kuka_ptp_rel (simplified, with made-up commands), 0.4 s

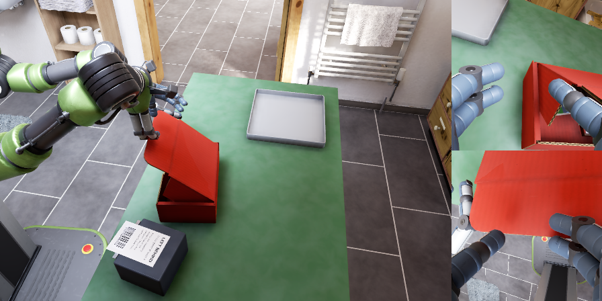R joints -11 28 97 57 -100 119, 589 15 232, 6 29 -95, 8 -95 -29, 39, tips 0 -29 145, 12 28 147, -12 27 147. L joints 4 -5 111 62 -57 57, 617 156 161, 87 -9 -48, 1 -98 20, 40, tips 0 29 146, 12 -29 147, -12 -29 147. Torso joints 694. Base. Camera 806 -577 737, -6 71 -70, 100 8 0

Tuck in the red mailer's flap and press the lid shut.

R: PTP_REL {A1 -0.47, A2 -5.55, A3 3.77, A4 -0.69, A5 1.61, A6 -1.67}
R: GRIP(42.5)
R: SET_middle({middle_x 0.0, middle_y 1.3, middle_z -1.0})
L: PTP_REL {A1 -2.54, A2 18.36, A3 -17.79, A4 -6.75, A5 -9.02, A6 10.92}
L: GRIP(39.8)
